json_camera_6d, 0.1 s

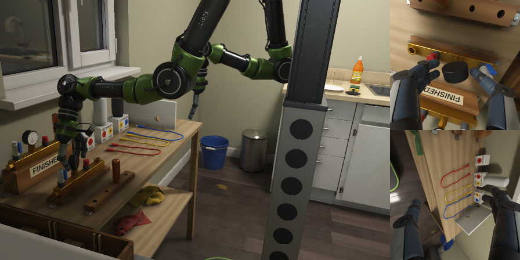R -69 -107 1270, -62 66 43, -72 -69 2, 126, tips 0 -75 146, 12 74 147, -12 74 147. L -398 98 1050, -1 87 50, -22 48 -85, 57, tips 0 38 146, 12 -37 147, -12 -36 146. Base. Camera 1377, 5 -94 -34
{"right": {"position": [-0.069, -0.107, 1.270], "rotation": [-0.314, 0.300, -0.901, -0.722, -0.692, 0.021], "gripper": 0.126, "thumb": [0.000, -0.075, 0.146], "index": [0.012, 0.074, 0.147], "middle": [-0.012, 0.074, 0.147]}, "left": {"position": [-0.398, 0.098, 1.050], "rotation": [0.976, 0.121, -0.183, -0.219, 0.481, -0.849], "gripper": 0.057, "thumb": [0.000, 0.038, 0.146], "index": [0.012, -0.037, 0.147], "middle": [-0.012, -0.036, 0.146]}, "base": [0.000, 0.000, 0.000]}

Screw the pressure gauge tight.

{"right": {"position": [-0.069, -0.107, 1.270], "rotation": [-0.314, 0.300, -0.901, -0.722, -0.692, 0.021], "gripper": 0.126, "thumb": [0.000, -0.075, 0.146], "index": [0.012, 0.074, 0.147], "middle": [-0.012, 0.074, 0.147]}, "left": {"position": [-0.398, 0.098, 1.051], "rotation": [0.905, -0.098, 0.413, 0.406, 0.483, -0.776], "gripper": 0.057, "thumb": [0.000, 0.037, 0.145], "index": [0.012, -0.037, 0.146], "middle": [-0.012, -0.036, 0.146]}, "base": [0.000, 0.000, 0.000]}
